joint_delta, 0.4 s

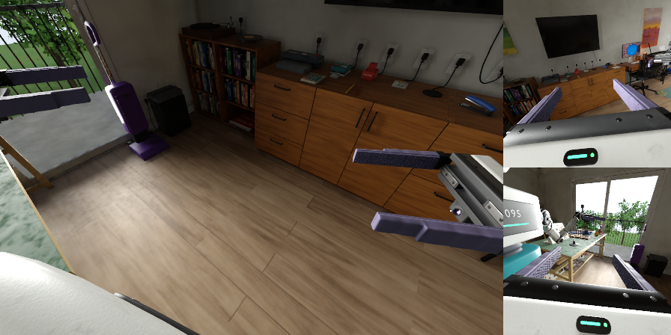R joints 29 28 -8 108 -62 84 -44, 388 -59 323, -17 98 -7, 98 16 -9, 128. L joints -10 48 68 101 -62 84 -42, 386 492 389, 82 -57 -7, -58 -82 0, 128. Torso joints 346. Base. Head 22 44. Camera 146 31 539, 67 27 -69, 37 -93 0

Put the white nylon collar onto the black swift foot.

R499500501501500499500500 B585503542
